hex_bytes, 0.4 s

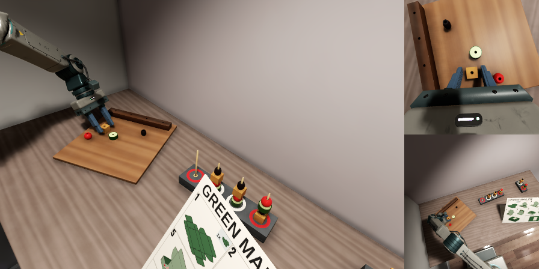R -319 510 682, 45 87 -22, -45 0 -90, 43. Base. Camera 547, 5 61 79, 100 -8 0

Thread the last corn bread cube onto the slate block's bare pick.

7FB7FC806800800800CD3800800800
